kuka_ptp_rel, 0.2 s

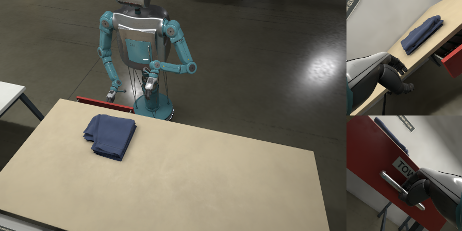R joints 4 26 -52 70 -100 -50 137, 424 -209 690, 71 0 -71, 71 0 71, 0, tips 13 38 122, 21 49 123, 4 48 122. L joints 15 33 -43 135 -8 -85 53, 408 154 902, 21 0 -98, -98 0 -21, 40, tips 15 -20 124, 21 -74 125, 4 -74 125. Torso joints 338. Base. Camera 1312 553 1951, -59 -14 -80, -24 97 1

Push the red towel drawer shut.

R: PTP_REL {A1 2.28, A2 -0.93, A3 0.18, A4 -2.02, A5 0.38, A6 1.42, A7 0.30}
R: SET_thumb({thumb_x 1.4, thumb_y -0.9, thumb_z 1.3})
R: SET_index({index_x -1.0, index_y -3.7, index_z -2.3})
